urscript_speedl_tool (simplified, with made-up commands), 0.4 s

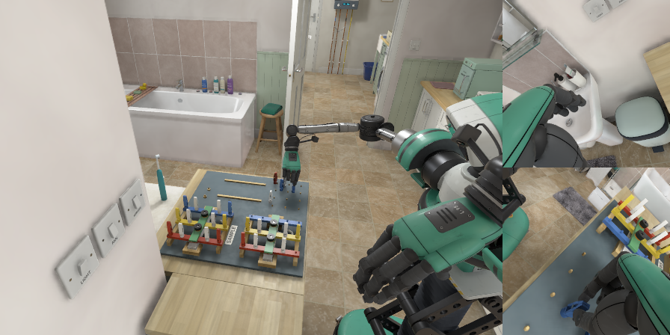R 191 765 1096, 0 100 0, -3 0 -100, 0, tips 15 35 124, 16 56 125, 7 43 73, -10 40 65, -21 39 59. L 210 349 276, 0 100 0, 100 0 9, 96, tips 15 12 123, 21 -106 124, 4 -106 125, -13 -107 122, -28 -104 102. Base. Camera 831, 0 53 85, 100 -1 0

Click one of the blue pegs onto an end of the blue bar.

right: speedl(in_tool([-0.023, 0.027, -0.104, 0.00, 0.00, 0.03]), a=5)
right: rq_move(255)
right: set_thumb([0.001, 0.007, -0.003])
right: set_index([0.002, -0.008, -0.003])
right: set_middle([0.000, 0.000, -0.006])
right: set_ring([0.000, 0.000, -0.006])
right: set_little([0.001, 0.000, -0.005])
left: speedl(in_tool([0.000, 0.000, 0.000, 0.00, 0.00, 0.00]), a=5)
left: rq_move(0)
left: set_thumb([0.000, 0.000, 0.000])
left: set_index([0.000, 0.000, 0.000])
left: set_middle([0.000, 0.000, 0.000])
left: set_ring([0.000, 0.000, 0.000])
left: set_little([0.000, 0.000, 0.000])
set_base([0.000, 0.000, 0.000])
